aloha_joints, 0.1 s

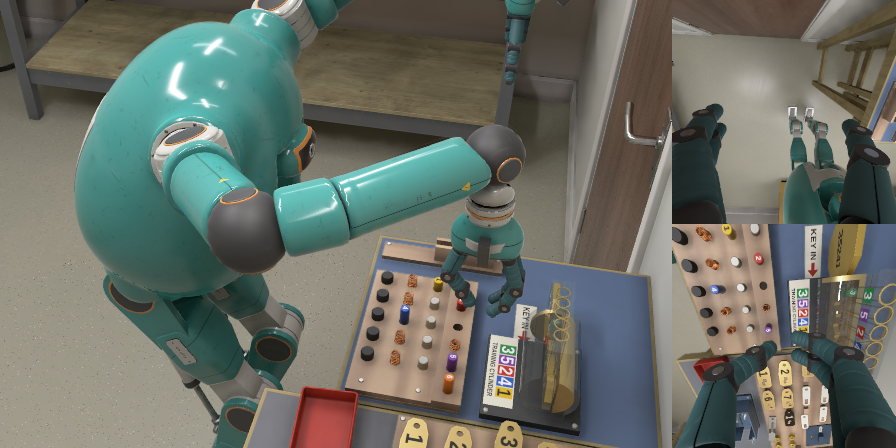R joints 133 87 -95 97 111 -93 38, 502 -330 138, 5 -1 -100, 100 -3 5, 15, tips 0 -16 146, 12 15 146, -12 15 147. L joints 129 72 -75 91 -67 106 -38, 495 223 203, 0 0 -100, 0 -100 0, 126, tips 0 75 145, 12 -74 147, -12 -74 147. Torso joints 415. Base. Camera 492 -1180 974, -17 74 -65, 98 22 0
[2.255, 1.255, -1.314, 1.591, -1.162, 1.857, -0.667, 1.00, 0.000, 0.075, 0.145, 0.012, -0.074, 0.147, -0.012, -0.074, 0.147, 2.328, 1.518, -1.664, 1.697, 1.930, -1.615, 0.668, 0.12, 0.000, -0.016, 0.146, 0.012, 0.015, 0.146, -0.012, 0.015, 0.147, 0.415, 0.000, 0.000, 0.000]

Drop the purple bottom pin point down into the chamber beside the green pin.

[2.256, 1.255, -1.314, 1.590, -1.163, 1.857, -0.668, 1.00, 0.000, 0.075, 0.145, 0.012, -0.074, 0.147, -0.012, -0.074, 0.147, 2.263, 1.601, -1.676, 1.831, 1.893, -1.544, 0.704, 0.12, 0.000, -0.016, 0.145, 0.012, 0.015, 0.146, -0.012, 0.015, 0.147, 0.415, 0.000, 0.000, 0.000]
